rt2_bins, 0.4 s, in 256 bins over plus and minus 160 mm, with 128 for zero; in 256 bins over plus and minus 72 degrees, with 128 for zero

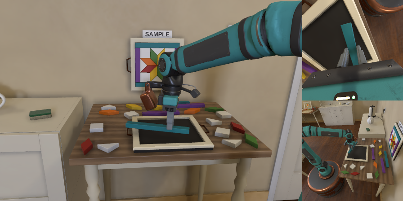R 544 32 79, 0 0 -100, -81 59 0, 24. Base. Camera -121 414 424, 86 -39 -31, -41 -91 1

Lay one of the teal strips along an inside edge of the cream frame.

0 107 103 118 128 128 148 252 128 128 128
